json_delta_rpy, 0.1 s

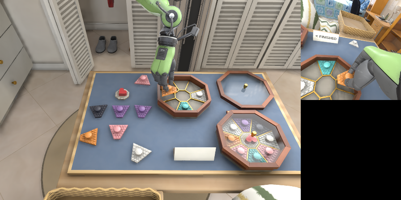R 281 -421 81, 19 10 -98, 42 -91 -1, 7, tips 15 30 124, 15 61 126, 7 45 63, -10 42 56. Base. Camera 668 -780 604, -53 39 -75, 58 81 1

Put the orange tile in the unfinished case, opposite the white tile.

{"arm": {"grip": 0.00}}
